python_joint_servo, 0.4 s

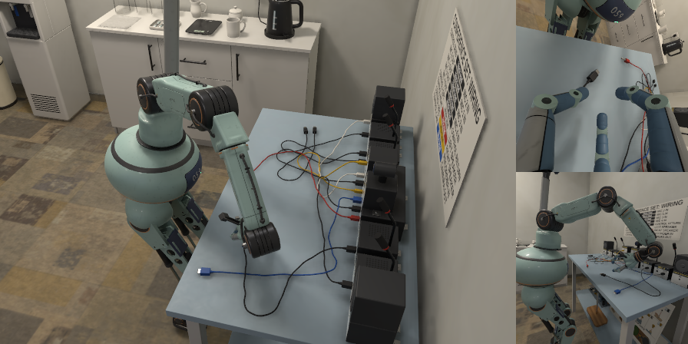R joints 44 60 72 20 97 -109, 330 -243 79, -35 75 -57, 67 62 41, 46, tips 0 -31 147, 27 16 146, -27 16 147. Torso joints 286. Base. Camera 596 -1158 1027, -20 76 -62, 97 25 0
arm.servo_j([0.762, 1.053, 1.265, 0.356, 1.685, -1.901])
arm.gripper.move(0.046)
arm.move_thumb(0.000, -0.031, 0.147)
arm.move_index(0.027, 0.016, 0.146)
arm.move_middle(-0.027, 0.016, 0.147)
torso.move(0.286)
base.move(0.000, 0.000, 0.000)

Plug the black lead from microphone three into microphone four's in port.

arm.servo_j([0.755, 1.044, 1.331, 0.304, 1.634, -1.956])
arm.move_thumb(0.000, -0.031, 0.146)
